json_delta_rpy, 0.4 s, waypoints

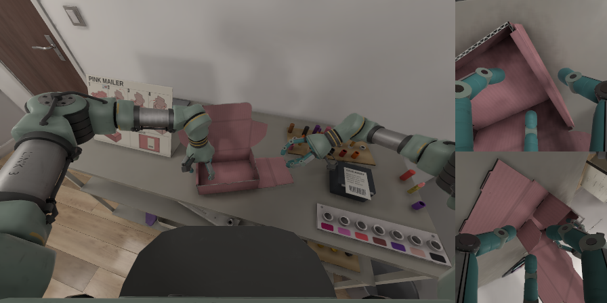R 520 -234 91, -9 79 -61, -20 59 78, 45, tips 0 -30 147, 26 15 147, -26 15 146. L 493 93 66, 0 0 -100, -12 99 0, 76, tips 0 47 146, 40 -23 147, -40 -23 147. Base. Head 0 49. Camera 105 -1 616, 66 0 -76, 0 -100 0

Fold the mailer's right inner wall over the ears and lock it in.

{"right": {"position": {"x": 17.0, "y": -30.6, "z": -31.8}, "rotation": {"roll": -2.8, "pitch": 5.7, "yaw": -6.5}, "grip": 0.32, "thumb": {"thumb_x": 0.0, "thumb_y": -0.3, "thumb_z": 0.1}, "index": {"index_x": 0.5, "index_y": 0.3, "index_z": -0.6}, "middle": {"middle_x": -0.4, "middle_y": 0.6, "middle_z": -0.5}}, "left": {"position": {"x": 1.6, "y": -9.0, "z": -36.9}, "rotation": {"roll": 0.0, "pitch": -0.1, "yaw": 0.0}, "grip": 0.66, "thumb": {"thumb_x": 0.0, "thumb_y": 8.9, "thumb_z": 0.0}, "index": {"index_x": 8.0, "index_y": -4.6, "index_z": 0.0}, "middle": {"middle_x": -8.0, "middle_y": -4.5, "middle_z": 0.0}}, "base": {"forward": -0.1, "left": 0.0, "turn_left": 0.0}}
